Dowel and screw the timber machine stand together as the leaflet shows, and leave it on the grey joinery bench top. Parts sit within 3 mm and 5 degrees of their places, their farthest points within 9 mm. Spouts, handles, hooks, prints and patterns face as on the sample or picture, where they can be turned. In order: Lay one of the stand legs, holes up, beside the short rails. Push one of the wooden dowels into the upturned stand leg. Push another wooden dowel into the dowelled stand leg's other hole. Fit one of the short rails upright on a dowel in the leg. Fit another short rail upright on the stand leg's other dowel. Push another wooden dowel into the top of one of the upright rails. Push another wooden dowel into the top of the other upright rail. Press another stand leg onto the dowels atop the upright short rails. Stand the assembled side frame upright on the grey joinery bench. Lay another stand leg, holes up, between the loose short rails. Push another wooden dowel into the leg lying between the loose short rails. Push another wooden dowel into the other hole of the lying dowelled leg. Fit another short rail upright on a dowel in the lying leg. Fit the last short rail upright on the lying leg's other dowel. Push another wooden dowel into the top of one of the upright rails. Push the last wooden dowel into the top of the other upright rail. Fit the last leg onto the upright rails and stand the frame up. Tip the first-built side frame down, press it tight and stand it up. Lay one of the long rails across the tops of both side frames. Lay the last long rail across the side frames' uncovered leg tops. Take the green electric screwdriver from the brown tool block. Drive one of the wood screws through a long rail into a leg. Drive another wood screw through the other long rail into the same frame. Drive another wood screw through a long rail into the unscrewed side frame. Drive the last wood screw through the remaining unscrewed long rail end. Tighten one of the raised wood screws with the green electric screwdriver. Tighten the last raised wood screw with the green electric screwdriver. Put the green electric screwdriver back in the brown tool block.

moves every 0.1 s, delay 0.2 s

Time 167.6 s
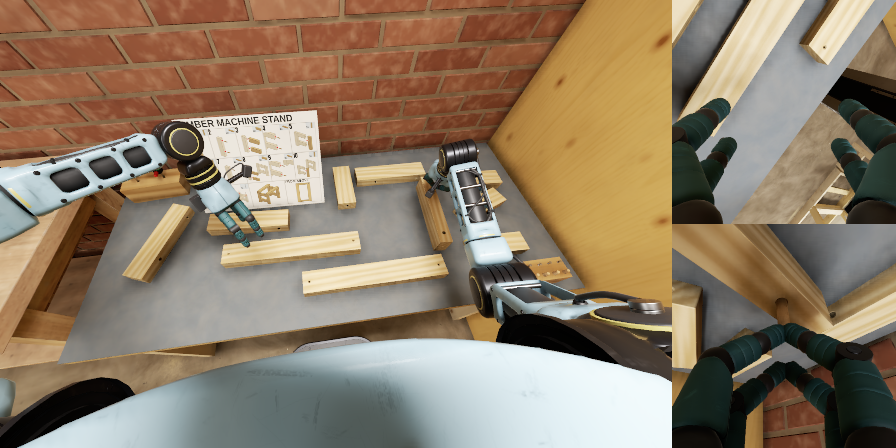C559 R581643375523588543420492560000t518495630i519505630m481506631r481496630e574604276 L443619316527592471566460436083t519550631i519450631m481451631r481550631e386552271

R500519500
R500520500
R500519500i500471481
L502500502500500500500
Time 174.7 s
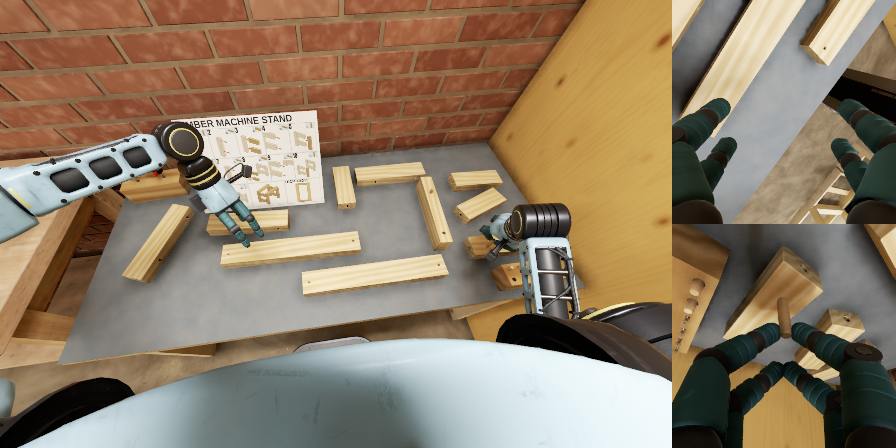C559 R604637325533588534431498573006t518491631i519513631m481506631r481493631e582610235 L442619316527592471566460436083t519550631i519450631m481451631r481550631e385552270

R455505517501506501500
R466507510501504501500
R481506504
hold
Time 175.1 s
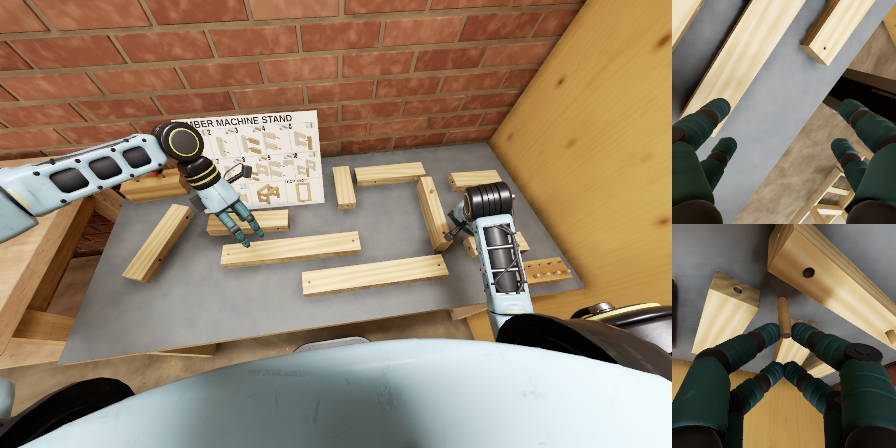C559 R587639334535588532438497578006t518491631i519513631m481506631r481493631e575613244 L442619316527592471565460436083t519550631i519450631m481451631r481550631e385552270

R498501499
hold
hold
R501502498502500502500
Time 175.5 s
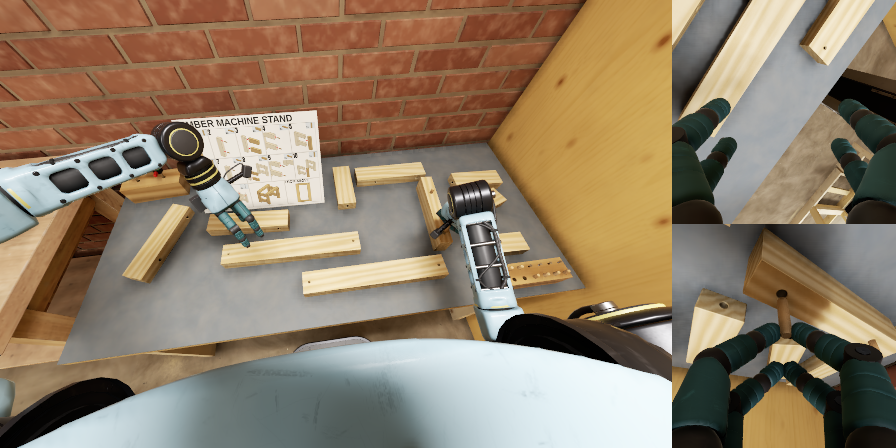C559 R583640335535588532439496579006t518491631i519513631m481506631r481493631e574613244 L442619316528592471565460436083t519550631i519450631m481451631r481550631e385552270

R502505497504500503500
R502507497503500503500
R501507498502500502500
R500506499
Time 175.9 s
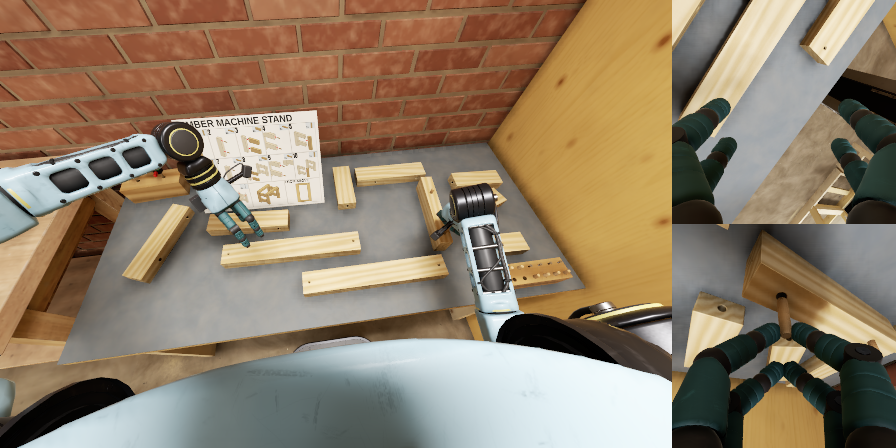C559 R584641334533588534439492579006t518491631i519513631m481506631r481493631e574613242 L442619316528592471565460436083t519550631i519450631m481451631r481550631e385552270

R500506499
R500504499
hold
hold
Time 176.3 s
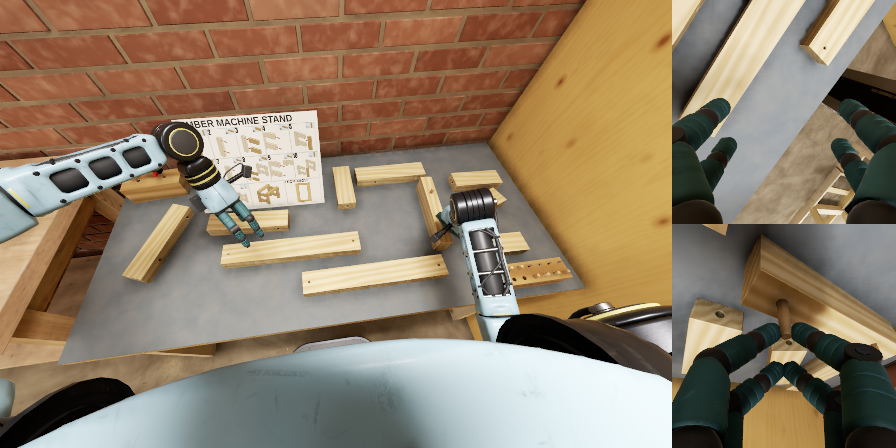C559 R584643334532588535439491579006t518491631i519513631m481506631r481493631e574613241 L442619316528592471565460436083t519550631i519450631m481451631r481550631e385552270

Rm500494498r500506498
Rt500505498i501492497m500494497
Rt500504499i500494498m500495498r500505498
Rt500501499i500498499m500498499r500502499
Rt500499500i500501500m500501500r500499500
Rt500496500i500503500m500504500r500497500
Rt500495500i500505500m500505500r500495500
Rt500495500i500505500m500508500r500494500
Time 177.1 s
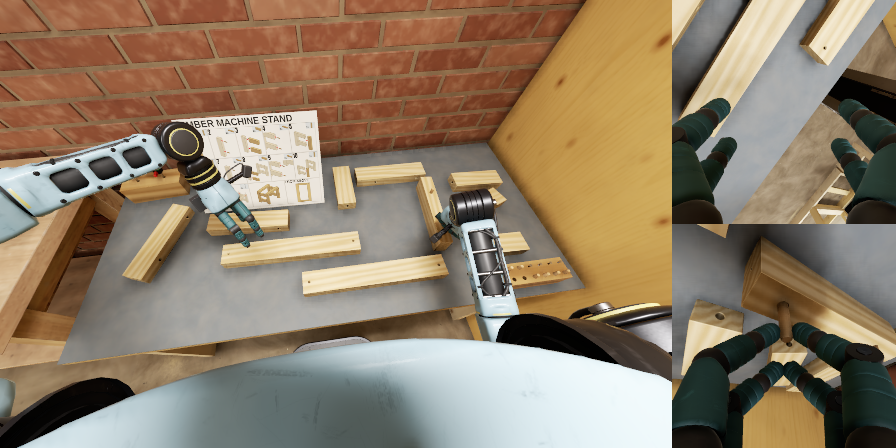C559 R584644334532588535439491579009t518489631i519514631m481507631r481492631e574613241 L442619316528592471565460436083t519550631i519450631m481451631r481550631e385552270

Rt500497500i500501500r500495500
Rt500499500i500498500
Rr500498500
hold
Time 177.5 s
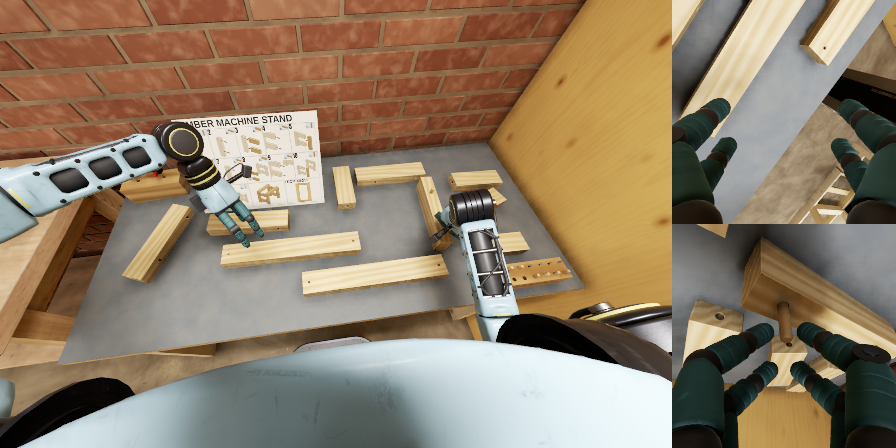C559 R584644334532588535439491579016t518485631i519517631m481515631r481486631e574613241 L442619316528592471565460436083t519550631i519450631m481451631r481550631e385552270

R500499499
R500494499
R500488499
R500484500
R500485499
R500489499
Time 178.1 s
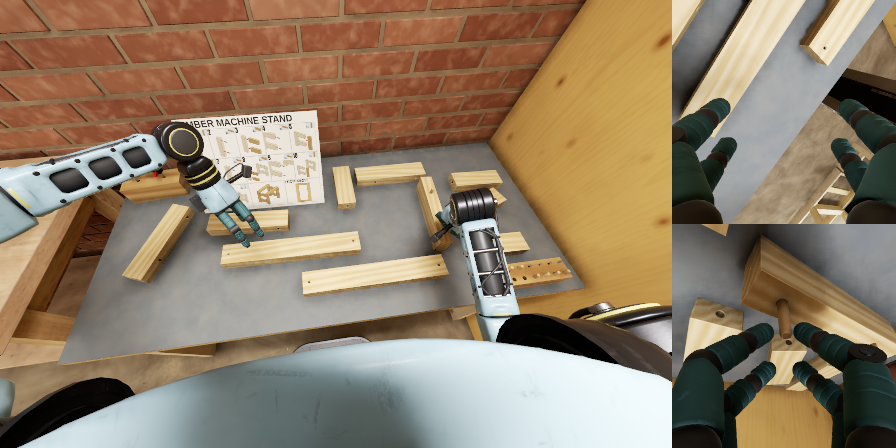C559 R583641334532588535439491579014t518485631i519515631m481515631r481485631e574613242 L442619316528592471565460436083t519550631i519450631m481451631r481550631e385552270

R500495499
hold
Rt500505500i500494500m500495500r500505500
hold
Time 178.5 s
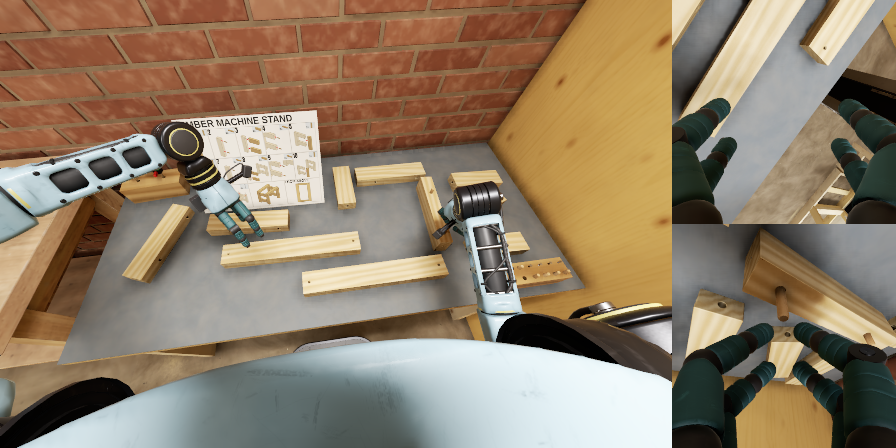C559 R583638334532588535439491579014t518485631i519515631m481515631r481485631e574613243 L442619316528592471565460436083t519550631i519450631m481451631r481550631e385552270

Rt500505500i500494500m500495500r500505500
Rt500506500i500494500m500494500r500505500
Rt500505500i500494500m500495500r500505500
Rt500505500m500495500r500505500
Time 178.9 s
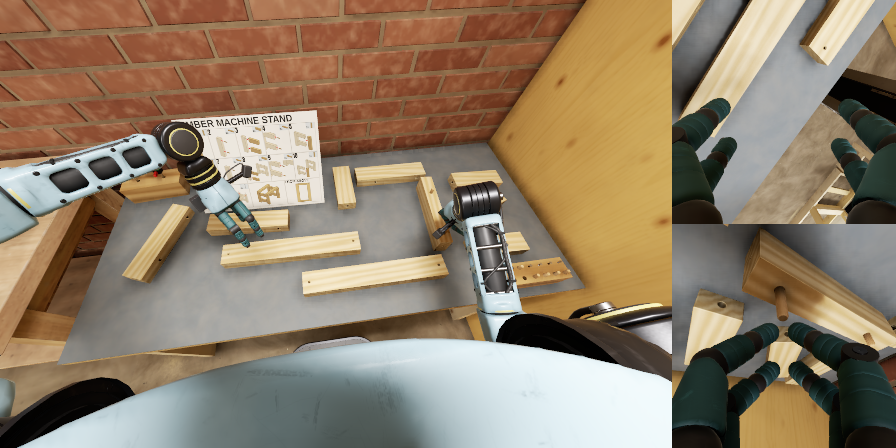C559 R583638334532588535439491579004t518490631i519510631m481510631r481490631e574613243 L442619316528592471565460436083t519550631i519450631m481451631r481550631e385552270

Rt500506497i500491496m500492496r500508496
Rt500508496i500488494m500489495r500511495
Rt500505498i500493497m500494497r500506497
R500502499
R500506499
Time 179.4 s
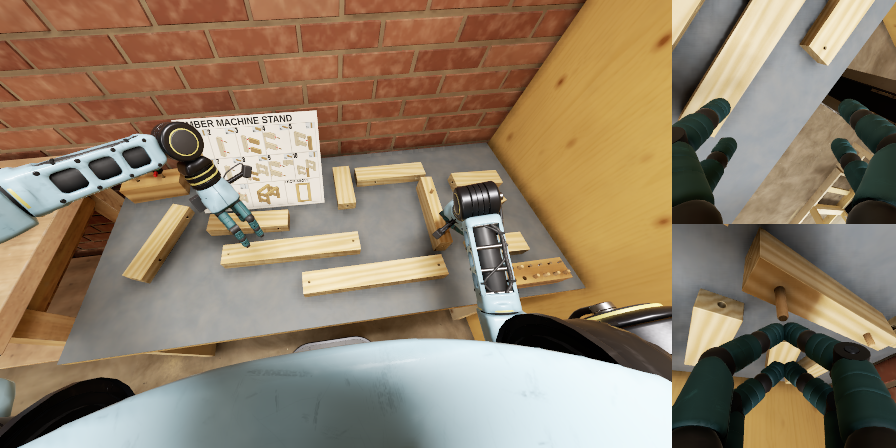C559 R583638334532588535439491579000t518494631i519506631m481506631r481494631e574613243 L442619316528592471565460436083t519550631i519450631m481451631r481550631e385552270

R500509499t500504498r500505498
R500510499t500503498i500494497m500495498
R500509499
R500510499t500509496i500485492m500486493r500514493
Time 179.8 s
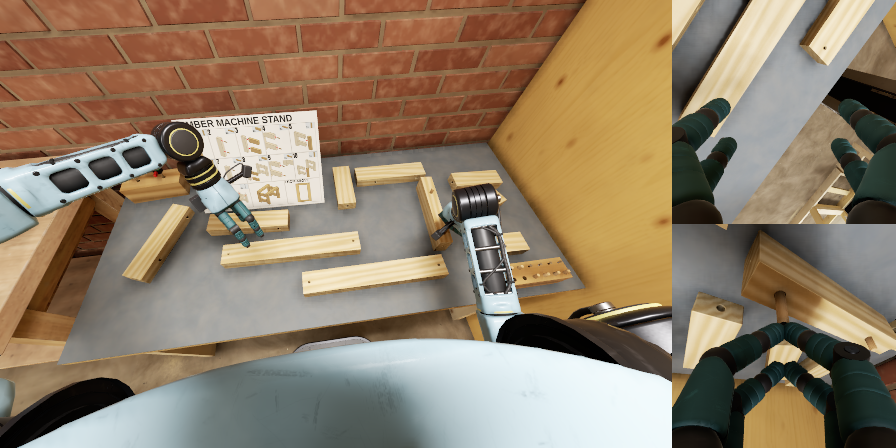C559 R583640335532588535439491579000t518494631i519506632m481506631r481494631e574613242 L442619316528592471565460436083t519550631i519450631m481451631r481550631e385552270

R501512499t501516491i500475484m500476485r500524485
R501513499t501520488i500469479m500470480r500530480
R501514499t501520488
R500516500t501520489
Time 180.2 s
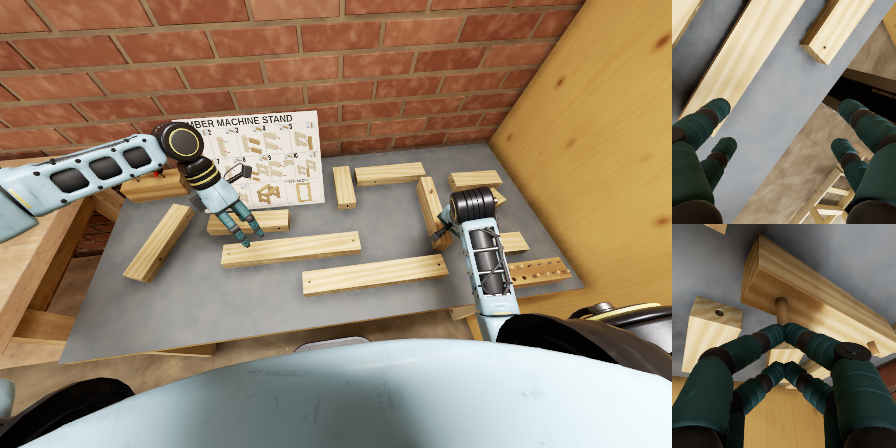C559 R584643335532588535439491579000t518495630i519505631m481505630r481495630e574613242 L443619316528592472565460436083t519550631i519450631m481451631r481550631e386552270

R500517500
R500518500
R501517500
hold
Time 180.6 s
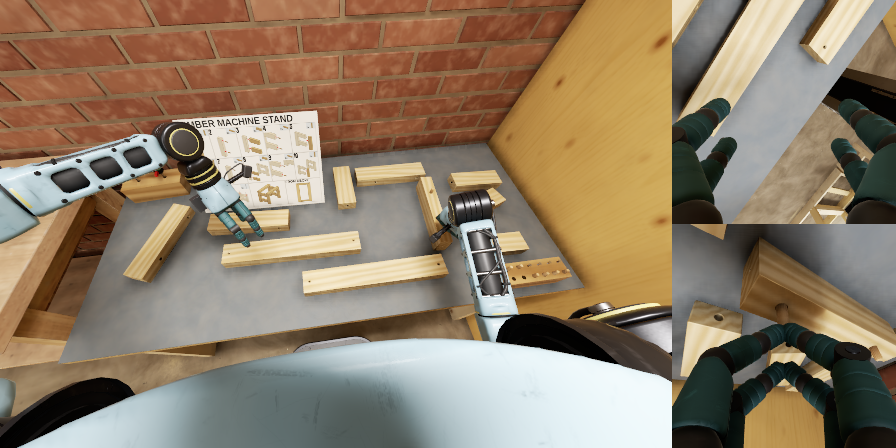C559 R584645336532588535439491579000t518495630i519505630m481505630r481495630e574613243 L443619317528592472565460436083t519550631i519450631m481451631r481550631e386552271

hold
hold
R501501500
R502489500
R509478503e501500509
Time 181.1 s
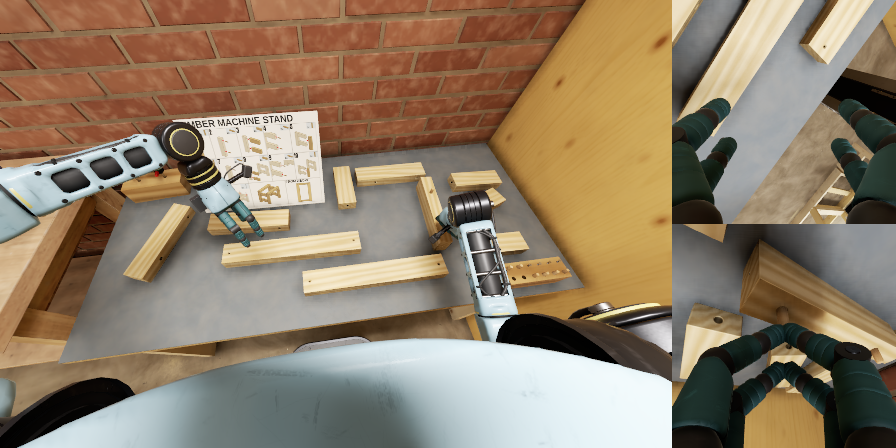C559 R584645336532588535439490579000t518495630i519505630m481505630r481495630e574613243 L443619317528592472565460436083t519550631i519450631m481451631r481550631e386552271

R518468506500501499500t500519489i500470480m500472481r500528481
R531464507t500505497i500485492m500486492r500514492
R541464509500502500500t500477503i500518502m500519502r500481502
R542470509t500459502i500542501m500542501r500458501
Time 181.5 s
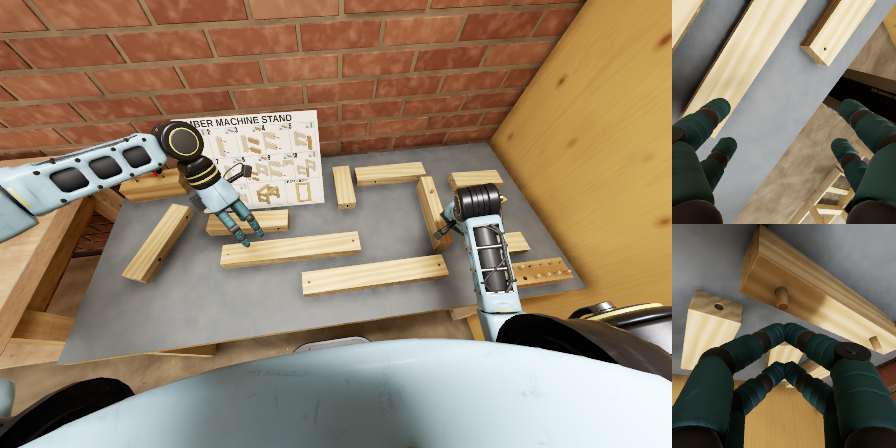C559 R586639335532588534439491579000t519496630i519505631m481505630r481495630e574613243 L442618316528592471565460436083t519550631i519450631m481451631r481550631e385551269

R535477506t500459501i500544501m500543501r500457501
R521486502
Rt500489498m500515498r500485498
hold
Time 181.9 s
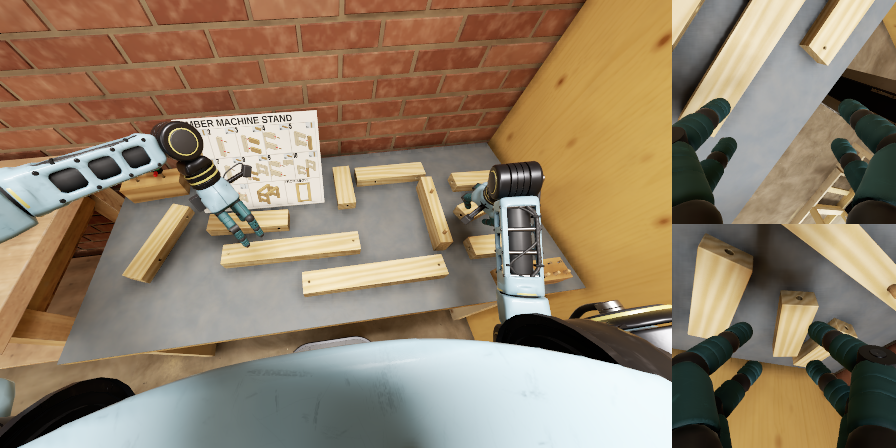C559 R600628339532589534440491580067t518456633i519540633m481540633r481460633e581610250 L442618316528592471565460436083t519550631i519450631m481451631r481550631e385551269

R500499499i500503499
hold
hold
hold
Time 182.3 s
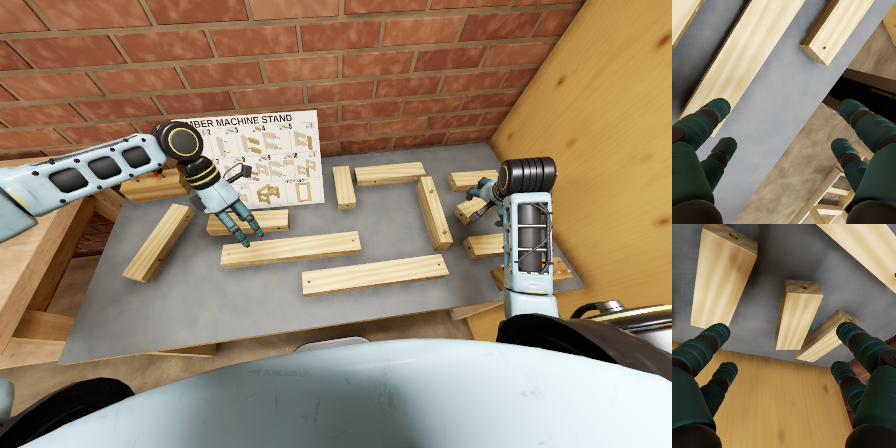C559 R602627339532588534440491580083t518450631i519549631m481550631r481450631e581610251 L442618316528592471565460436083t519550631i519450631m481451631r481550631e385552270

R500500499
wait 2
R500500499 B503497500
B511490500
R501501500 B523480501
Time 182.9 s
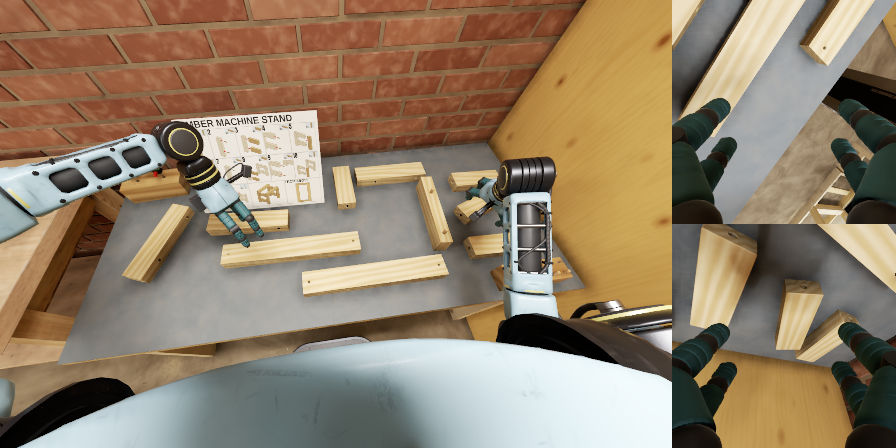C559 R602627339532588534440491580084t518450631i519550631m481550631r481450631e581610251 L443618316528592472565460436083t519550631i519450631m481451631r481550631e386552270

B534471501
B541465501
B544462501
B542464501
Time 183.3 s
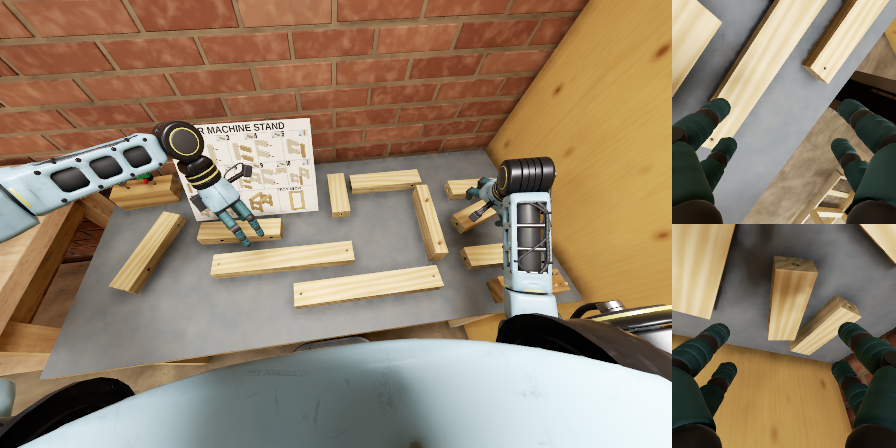C559 R602627340532588534440491580084t518450631i519550631m481550631r481450631e582610252 L443619317528592472565460436083t519550631i519450631m481451631r481550631e386552271

B536469501
B526478501
B513488501
hold
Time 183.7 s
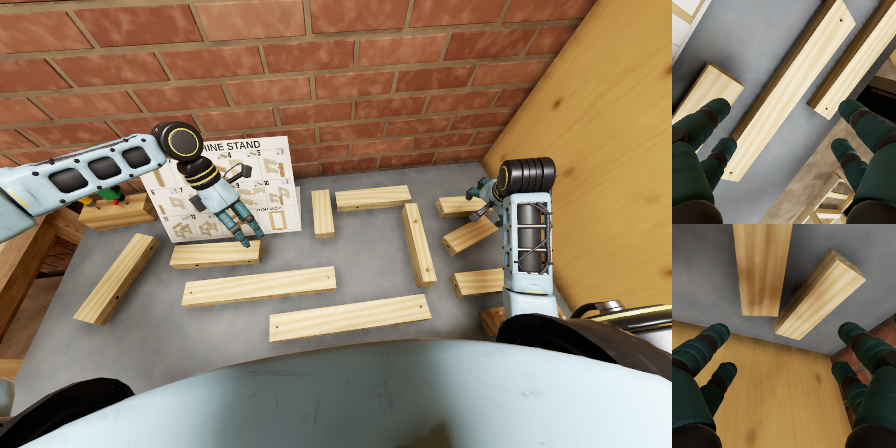C560 R601627338532589533440491580084t518450631i519550631m481550631r481450631e580610249 L442618315527592471566460436083t519550631i519450631m481451631r481550631e384551268

hold
hold
hold
hold
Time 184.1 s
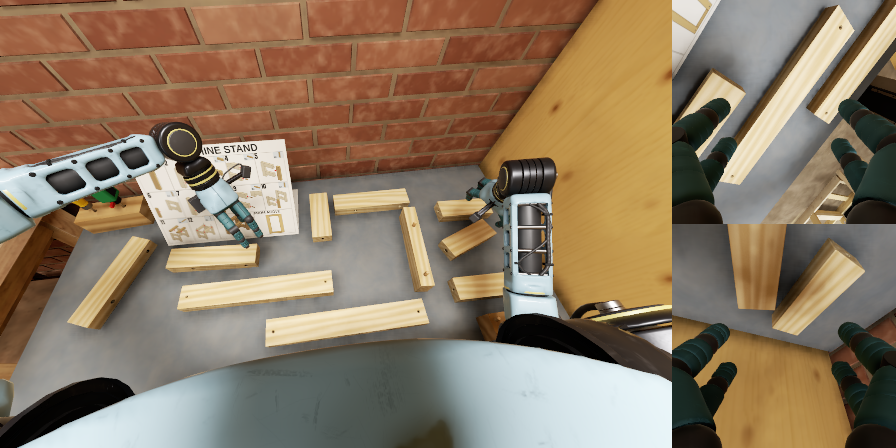C559 R602626339532588534440491580084t518450631i519550631m481550631r481450631e582610251 L443618316528592472565460436083t519550631i519450631m481451631r481550631e386552270

hold
hold
hold
hold
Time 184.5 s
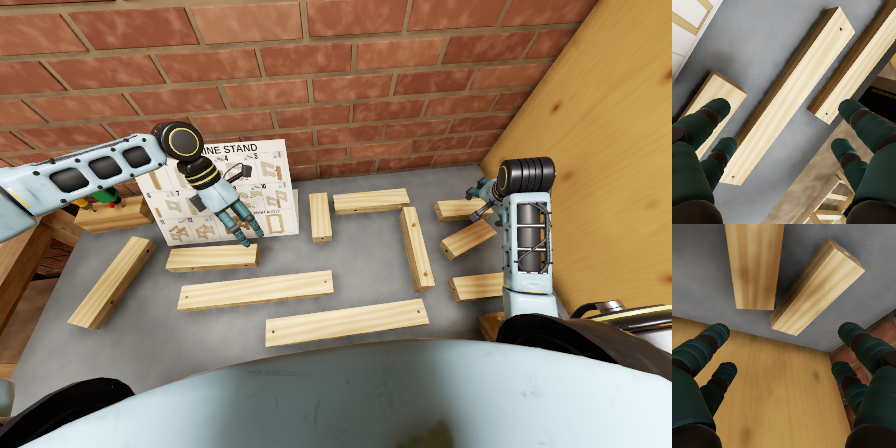C559 R601627339532588534440491580084t518450631i519550631m481550631r481450631e581610250 L442619316527592471566460436083t519550631i519450631m481451631r481550631e385552269

hold
hold
R501508508499504500500t500501500i500498500m500498500r500502500
R501516517498509500500t500507501i500489501m500490501r500511501
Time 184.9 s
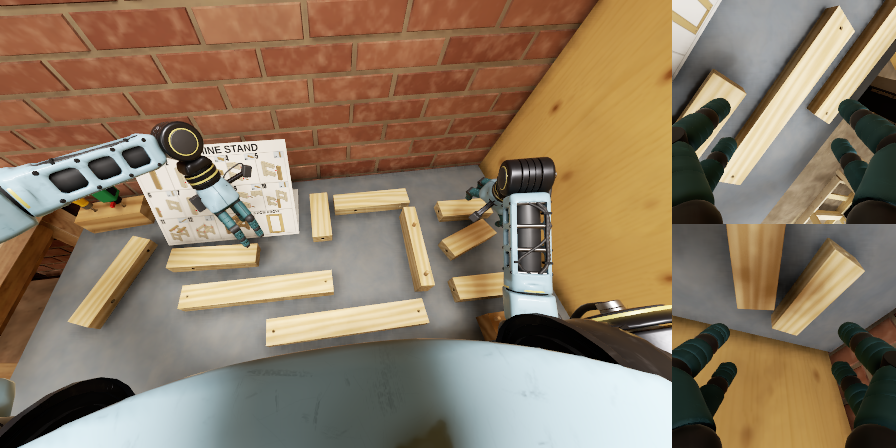C559 R602627339532588534440491580084t518450631i519550631m481550631r481450631e581610251 L442618316528592471565460436083t519550631i519450631m481451631r481550631e385552270

R501524526498515500500t500501500i500498500m500499500r500502500
R501527530497519500500t500501500
R502530532497521500500t500498500
R502531532497521500500t500499500m500502500
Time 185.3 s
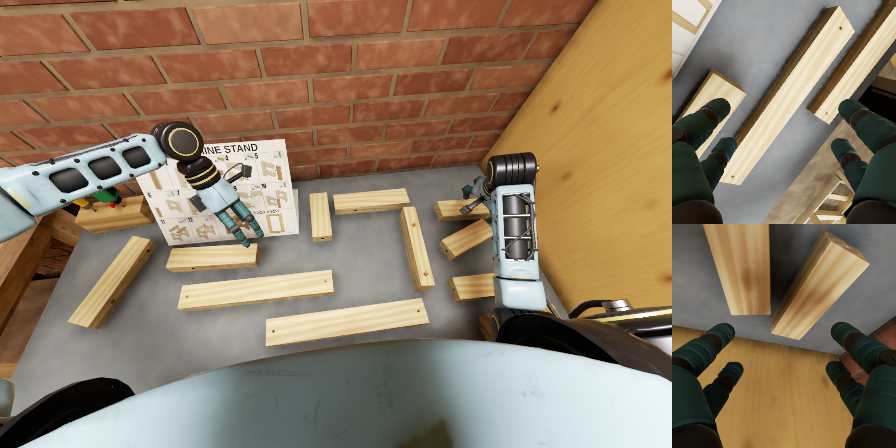C559 R602634347537589526453494588077t518453631i519546631m481546631r481454631e578609260 L442618316527592471566460436083t519550631i519450631m481451631r481550631e385552270

R502533531497521500500
R502533529497521500500r500499500
R500532522498518501500
R500527515498514500500
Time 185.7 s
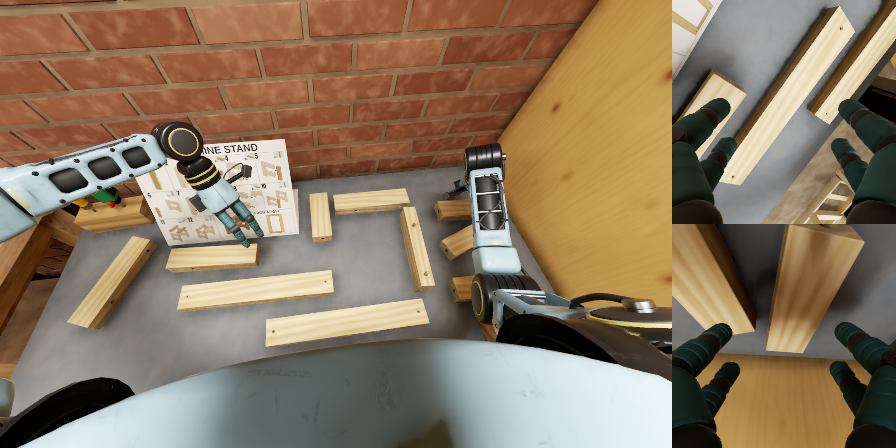C559 R603646357541590511478498597079t518452631i519547631m481548631r481453631e573604275 L442618316527592472565460436083t519550631i519450631m481451631r481550631e385551269

R499518507499509500500
R499508502500504500500
hold
hold
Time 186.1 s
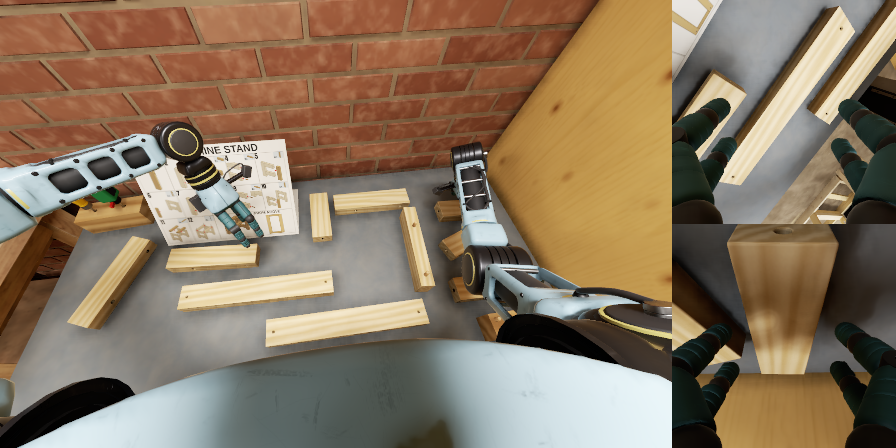C559 R603654361542591503491501600079t518452631i519548631m481549631r481452631e570600283 L442618316528592471565460436083t519550631i519450631m481451631r481550631e385551269

hold
R500506499
R500513498
R499518498
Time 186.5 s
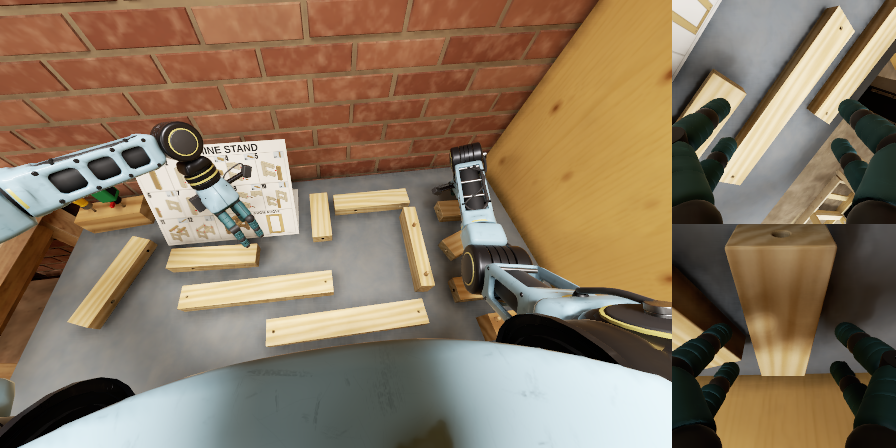C559 R603654361542591504491500600079t518452631i519548631m481549631r481452631e570600283 L442618316528592471565460436083t519550631i519450631m481451631r481550631e385551269

R499518498501501500500t500505500i500494500m500495500r500506500
R500518498t500511500i500488500m500489500r500512500
R500517498t500511500i500488500m500489500r500512500
R500511499t500509500i500495500m500489500r500505500
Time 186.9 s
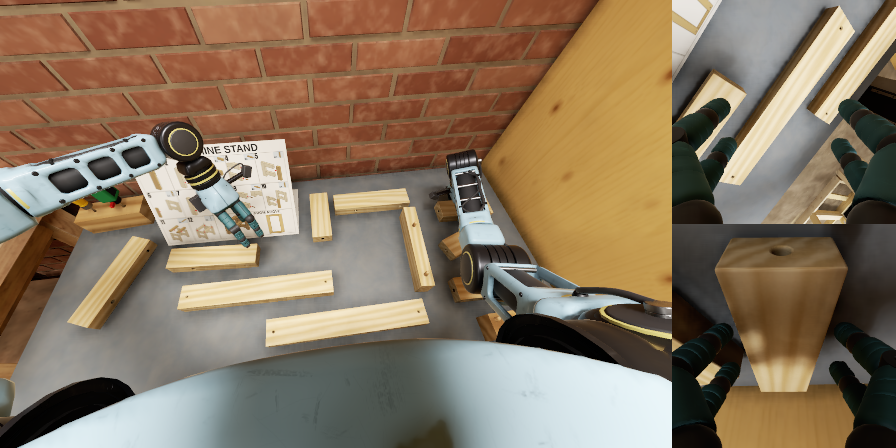C559 R603660361542591504492500600075t518454631i519545631m481547631r481455631e569600283 L442618316528592471565460436083t519550631i519450631m481451631r481550631e385551269

R500505499m500496500r500505500
Rt500508499i500487499m500488499r500513499
Rt500527493i500459487m500460488r500541487
Rt500542483i500440466m500440467r500559467
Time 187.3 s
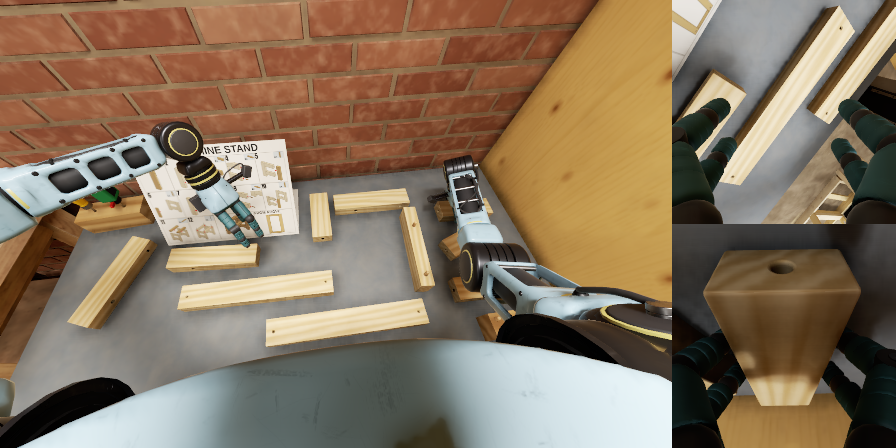C559 R603664361542591504492500600059t518463631i519538631m481538631r481463631e569600284 L442618316528592471565460436083t519550631i519450631m481451631r481550631e385551269

Rt500544480i500439461m500439462r500560462
Rt500539485i500443469m500444469r500555469
Rt500533489i500449477m500449477r500549477
Rt500529492i500454482m500455482r500544483
R500498499t500524494i500459486m500460486r500538487
R500489499t500523495i500461488m500462488r500537488
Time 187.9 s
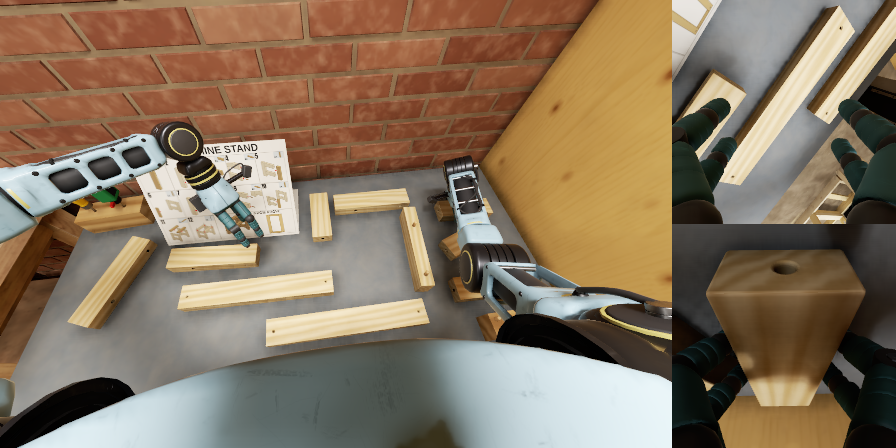C559 R603664361542591504492499600056t518465630i519537631m481537631r481465631e569600284 L442618316528592471565460436083t519550631i519450631m481451631r481550631e385551270

R500477500500500501500i500462488m500463488r500536489
R502464501500500507500t500523495
R503457501499499514500i500461487m500462488r500537488
R504454501499499520500
R505454502499499523500
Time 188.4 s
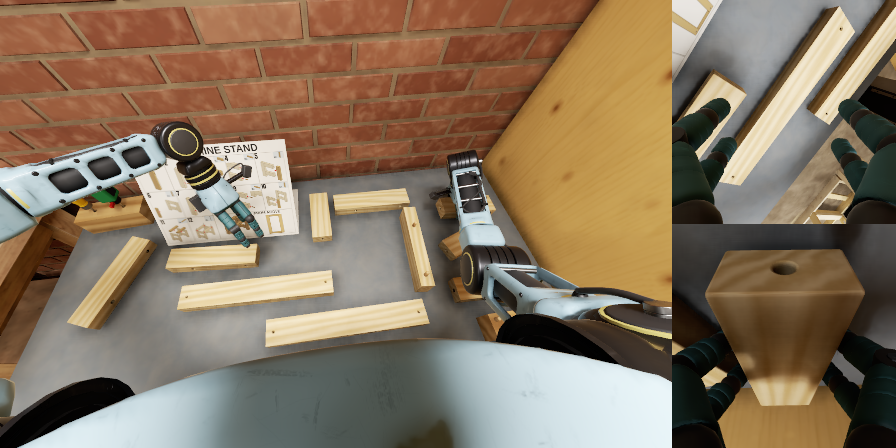C559 R603656361538592504492499600056t518464630i519537631m481537631r481464631e571600283 L442618316528592471565460436083t519550631i519450631m481451631r481550631e385551269

R504455501499500524500
R502455499499500524500
R500454494498500524500
R497456491498499524500
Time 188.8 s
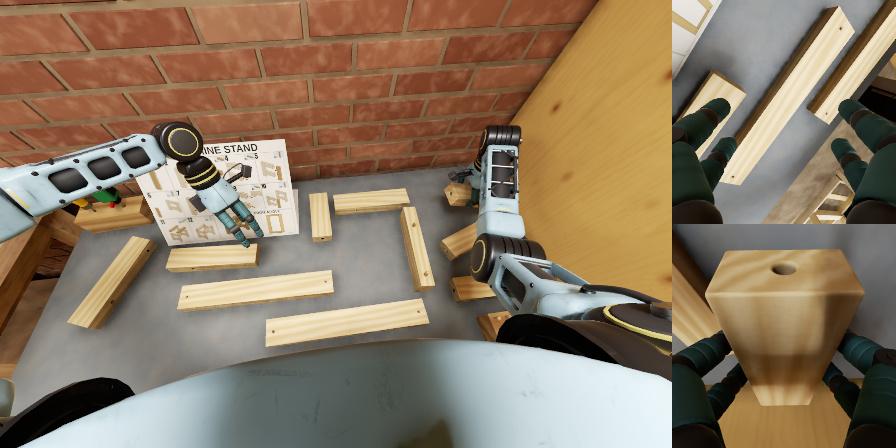C559 R604641362512599503491498600056t518464630i519537631m481537631r481464631e575594288 L442618316528592471565460436083t519550631i519450631m481451631r481550631e385551269

R496463489499499520500
R494472489499500516500
R496475491500500512500e516493498
R494477490500500512500e541490485
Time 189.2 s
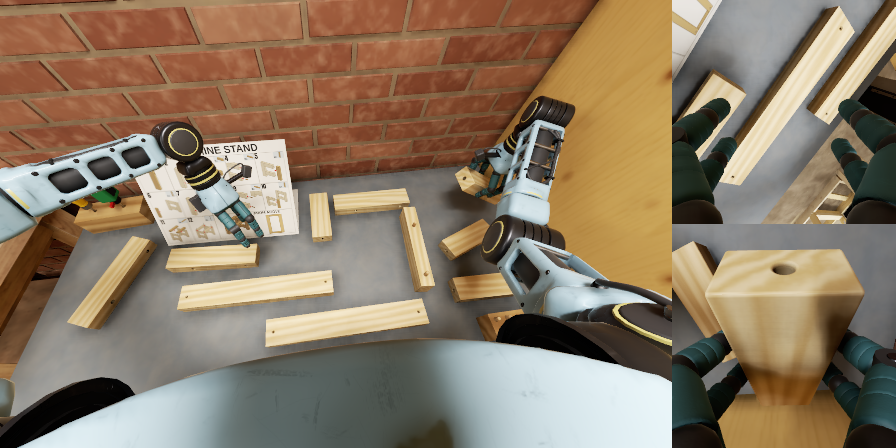C559 R603627359486599501491497600056t518464630i519537631m481537631r481464631e578589291 L442618316528592471565460436083t519550631i519450631m481451631r481550631e385551269

R490476483499500516500e551489476
R484475474497500521500e550488471
R479473470497500524500e540490472
R474473469497500525500e532494472
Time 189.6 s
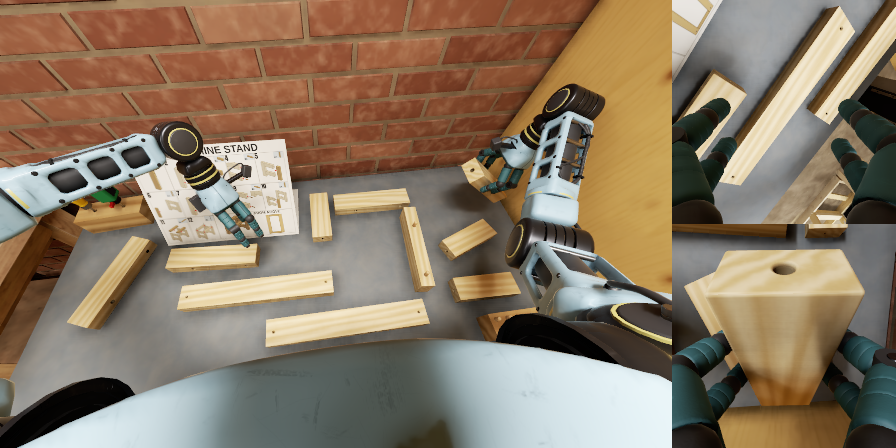C559 R600619355470595501492496600056t518464630i519537631m481537631r481464631e592587284 L442618316528592471565460436083t519550631i519450631m481451631r481550631e385551269

R470476469497500525500e521502473
R466481469497501526500e513508473
R462486470497501526500e508512472
R459491472497501525500e505513471
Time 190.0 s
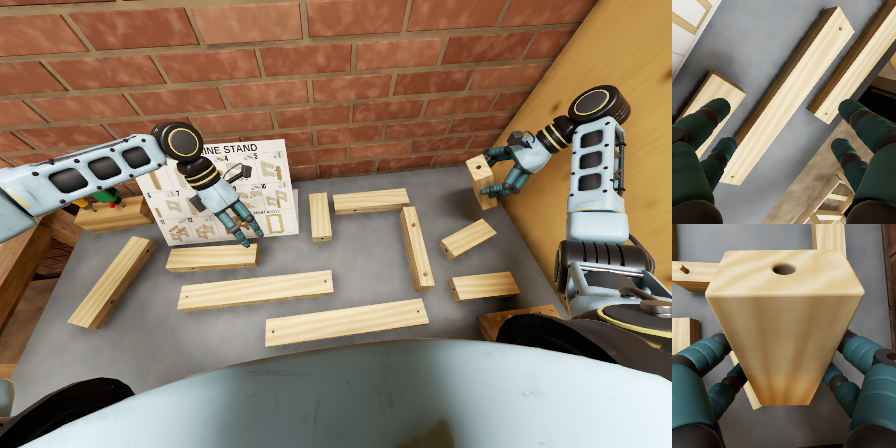C559 R590610345445583498493497600056t518464630i519537631m481537631r481464631e601587274 L442618316528592471565460436083t519550631i519450631m481451631r481550631e385551269

R455499477497501525500e502513474
R453507484497501525500e499513478
R454518494497501525500e496511486
R458527503498502523500e489513496
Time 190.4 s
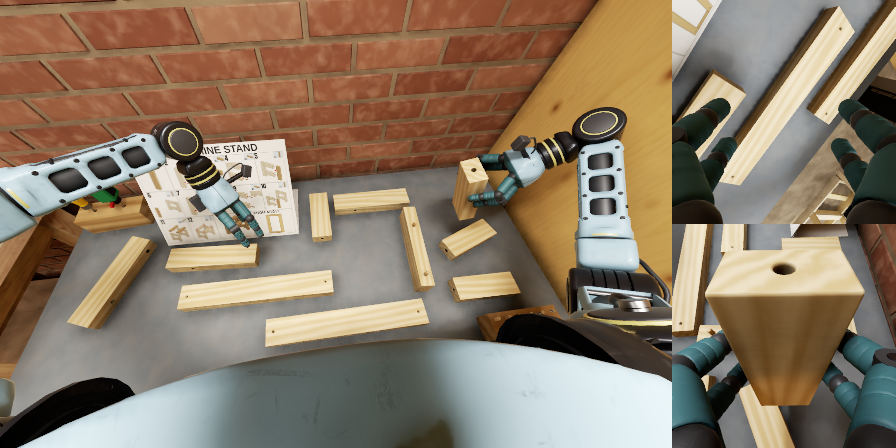C559 R575608337423564497495498600056t518464630i519537631m481537631r481464631e602592264 L442618316528592471565460436083t519550631i519450631m481451631r481550631e385551270

R468532508498501516500
R478531509
R488522505
R495511502
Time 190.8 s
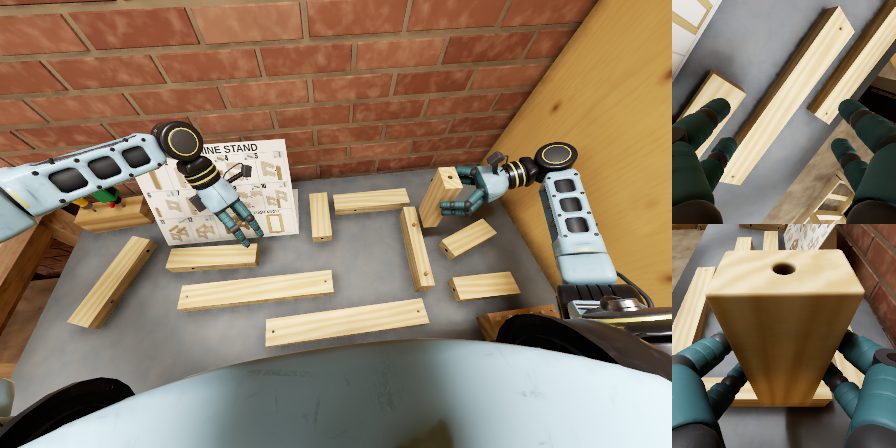C559 R562617338410543496496500600056t518464630i519537631m481537631r481464631e598595264 L442618316527592471566460436083t519550631i519450631m481451631r481550631e385551269

R499503499501501500500
hold
hold
R499501499500501500500
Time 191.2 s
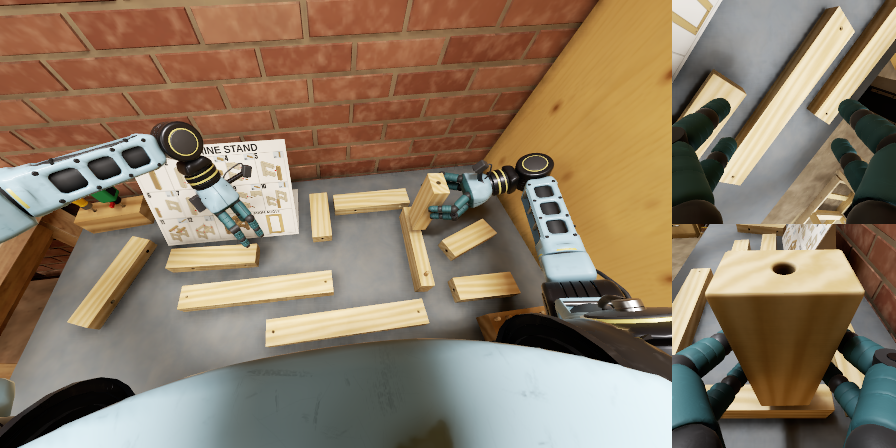C559 R560621339410543497496499600056t518464630i519537631m481537631r481464631e597596265 L442618316527592471565460436083t519550631i519450631m481451631r481550631e385551269

R498504500499501500500
R499505499
R499505499
R500505499
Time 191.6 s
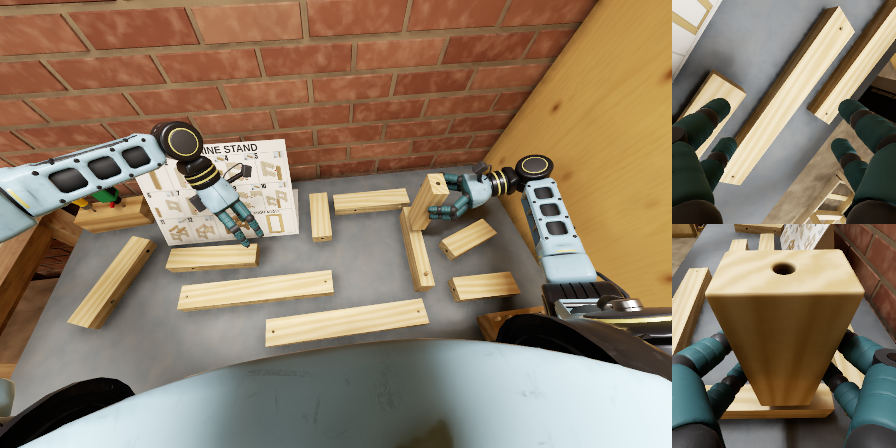C559 R560622339409542498497500600056t518464630i519537631m481537631r481464631e597597265 L442618316528592471565460436083t519550631i519450631m481451631r481550631e385551269

R500505499
hold
hold
Rt500524495i500460487m500461487
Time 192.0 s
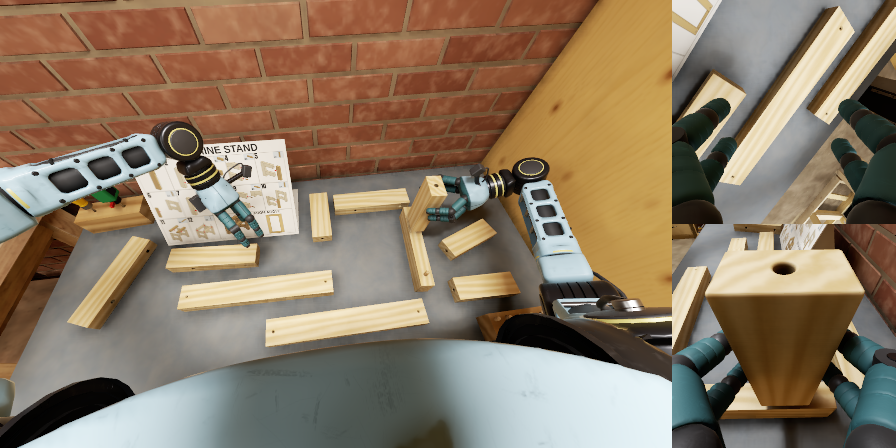C559 R560624339409542498497500600056t518464630i519537631m481537631r481464631e597597265 L442618316527592471565460436083t519550631i519450631m481451631r481550631e385551269

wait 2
R499503499
R499507499
R500510499
R500511499
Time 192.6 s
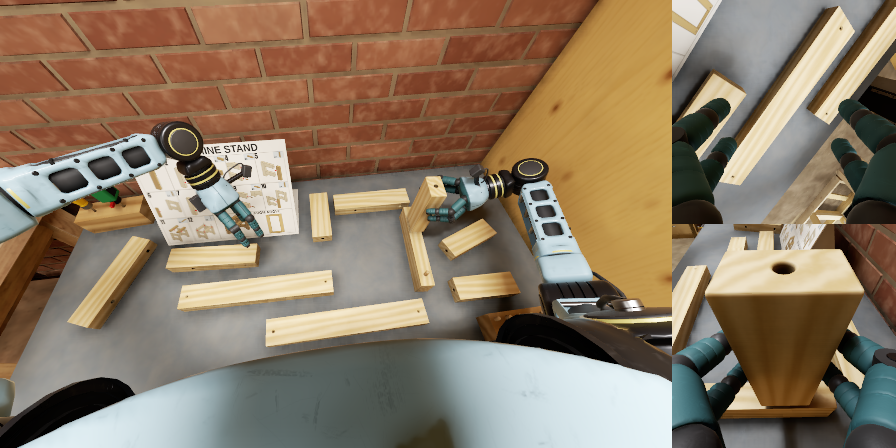C559 R560625339409542498497500600056t518464630i519537631m481537631r481464631e596597265 L442618316528592471565460436083t519550631i519450631m481451631r481550631e385551270

R500511499
R500511499
R500509499
R500507499
